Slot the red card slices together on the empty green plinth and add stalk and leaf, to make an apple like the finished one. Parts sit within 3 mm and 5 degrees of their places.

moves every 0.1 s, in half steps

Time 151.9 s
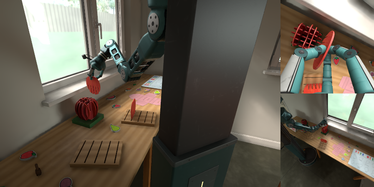C523 R424577494455586524545498589000t500489652i506503651m495503651e491555443

R456512488496484501500
R480506492
hold
hold
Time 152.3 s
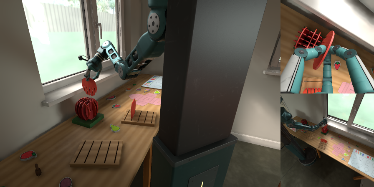C523 R420579493453586521541499591000t500489652i506503651m495503651e487552444

hold
hold
hold
R499510502499498502500
R499522502497498505500
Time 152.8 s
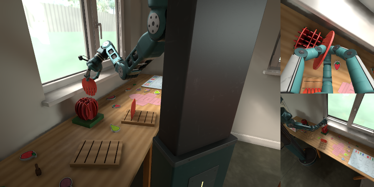C523 R420579493453586521540500592000t500489652i506503651m495503651e488552444

R500530502
R500532502
R500542500
R500548500
